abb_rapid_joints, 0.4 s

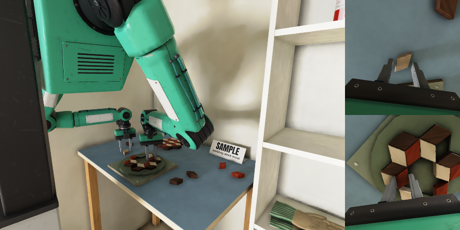R joints 36 -4 -85 80 -145 88 14, 371 159 45, 0 0 -100, -93 38 0, 28. L joints -21 22 2 112 21 -90 85, 327 367 29, 0 0 -100, 98 -20 0, 42. Torso joints 898. Camera -94 -607 452, 60 77 -21, 79 -62 0
T_ROB_R: MoveAbsJ [35.8,-3.6,-84.7,79.7,-144.9,87.6,13.9], vmax, fine, tool0;
T_ROB_R: g_MoveTo 27.8;
T_ROB_L: MoveAbsJ [-21.0,22.3,1.6,112.3,21.2,-90.1,85.3], vmax, fine, tool0;
T_ROB_L: g_MoveTo 41.8;
Set_torso [897.8];

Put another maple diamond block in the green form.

T_ROB_R: MoveAbsJ [35.8,-3.6,-84.7,79.6,-144.8,87.7,13.9], vmax, fine, tool0;
T_ROB_R: g_MoveTo 41.8;
T_ROB_L: MoveAbsJ [-21.0,22.3,1.6,112.2,21.3,-90.2,85.3], vmax, fine, tool0;
T_ROB_L: g_MoveTo 0.7;
